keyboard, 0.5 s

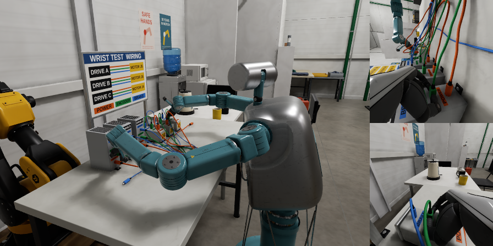R -123 446 1552, -59 76 28, 44 1 90, 6, tips 17 32 107, 18 61 110, 6 45 62. L -327 453 987, -62 71 33, -43 4 -90, 6, tips 19 -32 107, 18 -61 109, 6 -45 63. Base. Camera 530, 0 30 95, 100 2 0

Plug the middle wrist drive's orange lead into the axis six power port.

R> d33 r35 s15 z10 thumb 0 -6 0 index -1 7 -2 middle 0 -1 9 L> d18 r27 s11 q2 z7 thumb -1 5 0 index 0 -5 -2 middle 0 2 7
